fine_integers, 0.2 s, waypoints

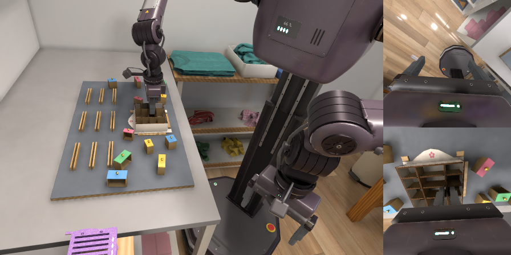R 283 -370 48, 0 0 -100, -56 -83 0, 13. L 407 177 111, 0 0 -100, 0 -100 0, 110. Base. Camera 771 192 564, -63 -47 -62, -67 73 14
28300,-37002,4790,-30021,9233,62,1295,40689,17650,11081,31416,10,-36,11000,0,0,0

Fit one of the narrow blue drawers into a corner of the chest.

28503,-36698,7418,-29886,9624,59,1295,40676,17648,11073,31408,10,-20,11000,1,5,1
